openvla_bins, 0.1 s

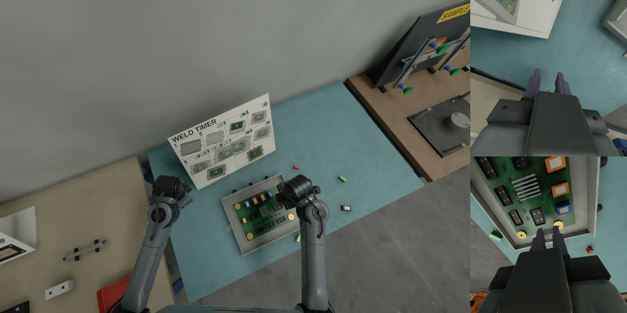R 193 173 768, 1 36 93, -30 -89 35, 19. L -203 169 768, 0 36 93, 65 71 -27, 32. Base. Camera 1714, 0 -36 -93

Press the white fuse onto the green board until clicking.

111 137 125 129 125 123 24 128 128 128 128 128 128 86 128 128 128
